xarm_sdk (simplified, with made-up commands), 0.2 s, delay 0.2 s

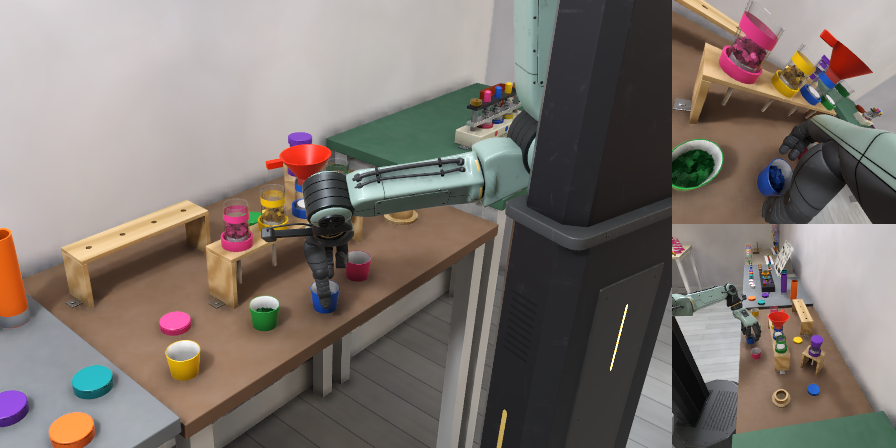R 297 166 49, -4 -8 -100, 87 -50 0, 73, tips 20 10 149, 31 101 150, 8 103 150, -13 48 79. Camera -603 738 733, 74 -49 -47, -54 -84 2
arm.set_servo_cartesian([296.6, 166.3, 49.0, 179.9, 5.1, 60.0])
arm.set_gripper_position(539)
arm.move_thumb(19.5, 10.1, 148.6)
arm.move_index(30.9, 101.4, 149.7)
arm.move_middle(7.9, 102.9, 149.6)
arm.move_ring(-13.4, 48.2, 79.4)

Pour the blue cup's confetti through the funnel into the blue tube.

arm.set_servo_cartesian([295.5, 165.7, 39.7, 179.9, 5.1, 60.0])
arm.set_gripper_position(302)
arm.move_thumb(19.6, 26.5, 148.7)
arm.move_index(30.9, 83.9, 149.7)
arm.move_middle(7.9, 84.8, 149.6)
arm.move_ring(-13.4, 48.2, 79.2)
